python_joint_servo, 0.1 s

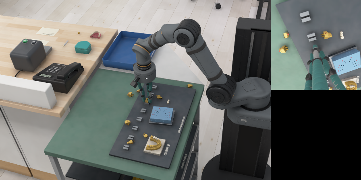R joints 57 40 25 105 -16 60 40, 100 -482 40, 0 1 -100, -44 90 1, 20. Torso joints 681. Base. Camera 1315 -8 1255, -69 -30 -66, -33 94 -9
arm.servo_j([1.000, 0.697, 0.429, 1.826, -0.281, 1.044, 0.706])
arm.gripper.move(0.020)
torso.move(0.681)
base.move(0.000, 0.000, 0.000)

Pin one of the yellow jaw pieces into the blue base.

arm.servo_j([1.007, 0.687, 0.401, 1.810, -0.298, 1.097, 0.693])
arm.gripper.move(0.013)
